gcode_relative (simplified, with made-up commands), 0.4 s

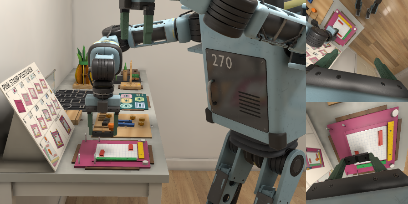R 433 -233 902, 0 -1 -100, -88 48 0, 69. L 430 -44 1230, 0 0 -100, 0 100 0, 110. Base. Camera 978 879 1325, -54 -81 -25, -84 55 4

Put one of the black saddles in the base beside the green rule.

T1 G91 G1 X65.3 Y46.2 Z-2.4 A0.2 B-0.1 C-1.0 S64.9
